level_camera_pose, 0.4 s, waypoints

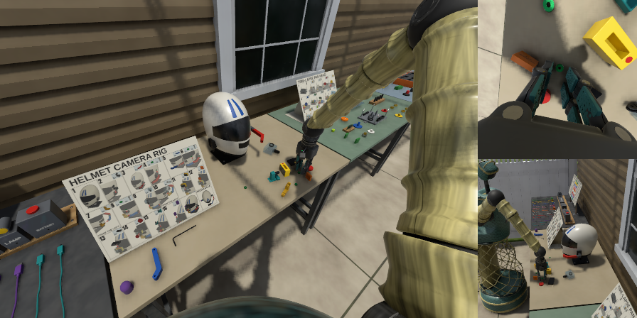R 314 635 689, 1 100 1, -65 0 76, 26. Base. Head -15 40. Camera 1484, 0 64 77, 100 0 0
R578659422501600501435500576026 B500500500 E500500

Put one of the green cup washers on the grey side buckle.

R579662422501600501435500576026
